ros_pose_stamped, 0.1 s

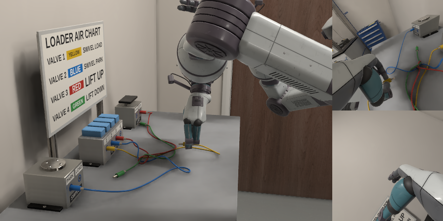R 653 -286 450, 71 70 13, 66 -71 23, 119, tips 21 -14 152, 30 130 154, 6 130 155. L 622 19 46, 9 3 -100, 16 -99 -1, 0, tips 24 -44 133, 27 -70 135, 9 -55 79. Camera 485 1062 488, 19 -94 -30, -98 -20 0
right_pose: {position: {x: 0.6528, y: -0.2863, z: 0.4495}, orientation: {x: -0.576, y: -0.322, z: -0.724, w: 0.201}}
right_gripper: {position: 0.1190}
right_thumb: {thumb_x: 0.0213, thumb_y: -0.0136, thumb_z: 0.1519}
right_index: {index_x: 0.0300, index_y: 0.1296, index_z: 0.1536}
right_middle: {middle_x: 0.0057, middle_y: 0.1303, middle_z: 0.1545}
left_pose: {position: {x: 0.6222, y: 0.0189, z: 0.0456}, orientation: {x: -0.996, y: -0.082, z: -0.044, w: 0.011}}
left_gripper: {position: 0.0000}
left_thumb: {thumb_x: 0.0243, thumb_y: -0.0435, thumb_z: 0.1327}
left_index: {index_x: 0.0271, index_y: -0.0704, index_z: 0.1352}
left_middle: {middle_x: 0.0089, middle_y: -0.0553, middle_z: 0.0791}

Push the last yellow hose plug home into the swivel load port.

right_pose: {position: {x: 0.6527, y: -0.2863, z: 0.4496}, orientation: {x: -0.576, y: -0.322, z: -0.724, w: 0.201}}
left_pose: {position: {x: 0.6246, y: 0.0230, z: 0.0490}, orientation: {x: -0.996, y: -0.082, z: -0.046, w: 0.011}}
left_thumb: {thumb_x: 0.0254, thumb_y: -0.0512, thumb_z: 0.1300}
left_index: {index_x: 0.0286, index_y: -0.0635, index_z: 0.1316}
left_middle: {middle_x: 0.0089, middle_y: -0.0554, middle_z: 0.0789}
